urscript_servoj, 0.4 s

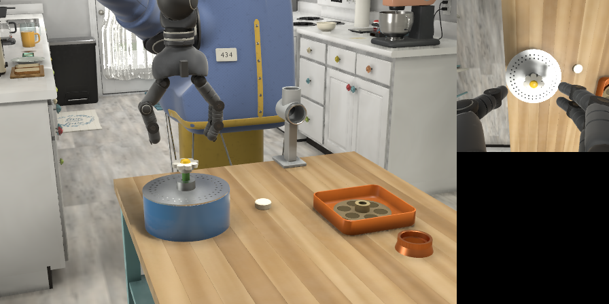R joints 131 38 -129 96 -76 30 52, 801 -319 204, 1 0 -100, 0 100 0, 93, tips 0 -59 176, 15 57 178, -15 58 178. Torso joints 602. Camera 1964 -529 538, -92 24 -31, 26 97 -1
servoj([2.2921, 0.6566, -2.2453, 1.6809, -1.3201, 0.5175, 0.9018])
rq_move(98)
set_thumb([0.000, -0.059, 0.176])
set_index([0.015, 0.057, 0.178])
set_middle([-0.015, 0.058, 0.178])
set_torso([0.602])

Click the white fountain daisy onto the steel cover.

servoj([2.3795, 0.6084, -2.3075, 1.6413, -1.3228, 0.6122, 0.8688])
rq_move(97)
set_index([0.015, 0.058, 0.178])
set_middle([-0.015, 0.059, 0.178])
